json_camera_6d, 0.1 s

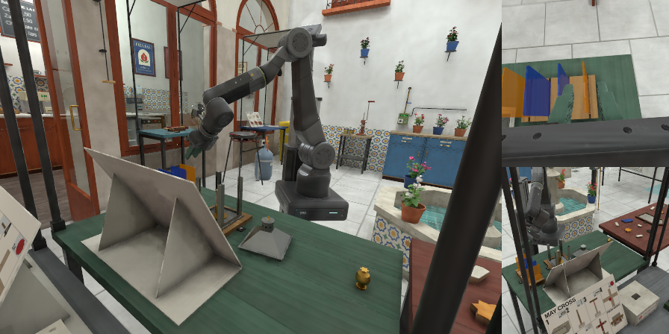R -234 -47 904, -58 61 54, 55 -19 81, 30. Camera 1192, 4 -96 -26
{"arm": {"position": [-0.234, -0.047, 0.904], "rotation": [-0.601, -0.767, 0.225, 0.550, -0.193, 0.812], "gripper": 0.030}}

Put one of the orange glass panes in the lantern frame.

{"arm": {"position": [-0.236, -0.044, 0.906], "rotation": [-0.602, -0.763, 0.236, 0.561, -0.193, 0.805], "gripper": 0.030}}
